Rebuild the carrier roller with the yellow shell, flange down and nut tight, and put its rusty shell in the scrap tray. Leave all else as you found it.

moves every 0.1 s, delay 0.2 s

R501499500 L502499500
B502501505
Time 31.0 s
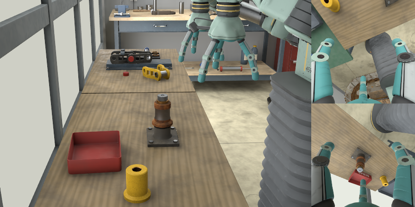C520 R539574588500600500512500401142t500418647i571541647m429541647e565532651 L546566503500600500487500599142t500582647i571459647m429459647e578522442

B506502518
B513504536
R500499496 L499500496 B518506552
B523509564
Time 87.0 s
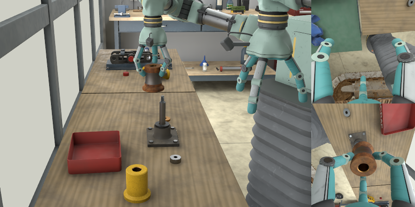C520 R496582563501600500420500560051t500467646i529517646m472516646e527537627 L560566453500600500454500589142t500582647i571459647m429459647e611522407

R433505452
R437517455
R443529459
R454544467
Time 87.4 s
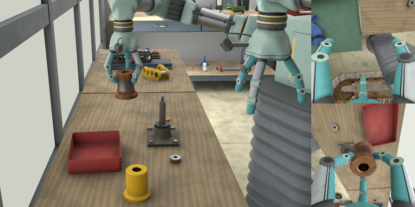C520 R474584548501600500420501560051t500467646i529517646m472517646e518534606 L559566452500600500454500589142t500582647i571459647m429459647e611522407

R465556474
R478564483
R487567490
R495565496
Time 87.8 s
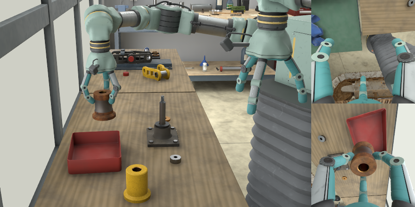C520 R459599537501600501420501560051t500467646i529517646m472517646e512541586 L559566452500600500454500589142t500582647i571459647m429459647e611522407

R500558499
R502543500
R503529501
R503517500
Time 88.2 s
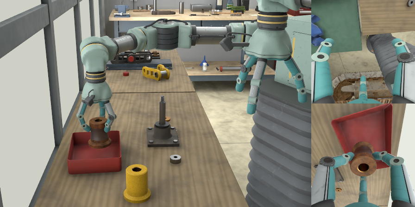C520 R456621535501600501420500560051t500467646i529517646m472517646e511554580 L559566452500600500454500589142t500582647i571459647m429459647e611522407

R503510500
R503504500
hold
hold
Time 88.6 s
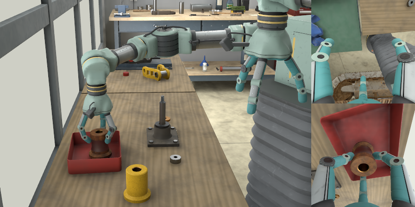C520 R456630535500600500420500560051t500467646i529517646m472517646e511560580 L559566452500600500454500589142t500582647i571459647m429459647e611522407

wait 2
R502499501t500518494i477486490m523487490
Rt500501500i499500500m501500500
Rt500499500i501501500m499501500
Rt500498500i502501500m498501500
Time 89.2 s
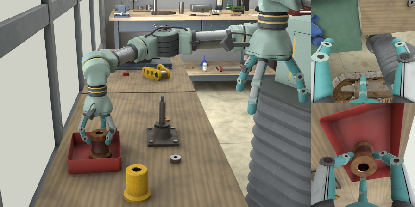C520 R456630535500600500420500560051t500466646i530517646m472516646e511561580 L559566452500600500454500589142t500582647i571459647m429459647e611522407

Rt500497500i502501500m498501500
Rt500493500i506504500m493504500
Rt500484500i513508500m486508500
R503497500t500487500
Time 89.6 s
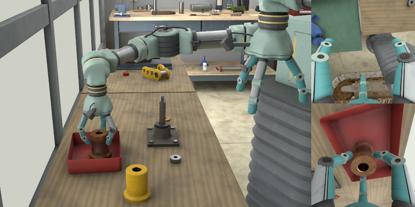C520 R456630535500600500420500560058t500463646i533519647m469518646e511561580 L560566452500600500454500589142t500582647i571459647m429459647e611522407

R503487500i508504500
R503475500
R503457498t500499500
R506446493
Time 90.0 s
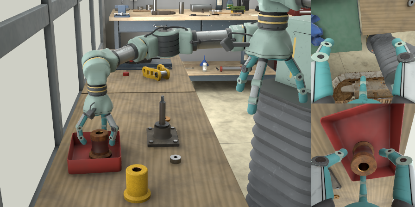C520 R456629535500600500420500560086t500449646i544526647m456525646e511560580 L560566452500600500454500589142t500582647i571459647m429459647e611522407

R515448477
R524460460
R534476442
R539488432
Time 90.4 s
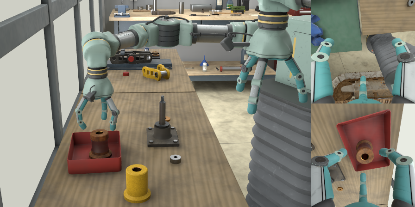C520 R458614532500600500420500560087t500448646i545526647m456526646e511552580 L560566452500600500454500589142t500582647i571459647m429459647e611522407

R542495426
R543498424e508506446
R543499424
R543500426
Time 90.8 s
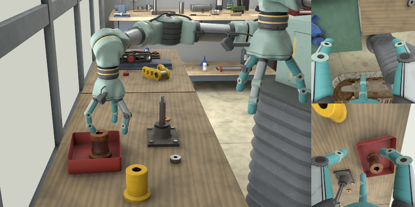C520 R469610510500600500420500560087t500448646i545526647m456526646e511548569 L560566452500600500454500589142t500582647i571459647m429459647e611522407

R540502431
R536506440
R527513456
R518519472
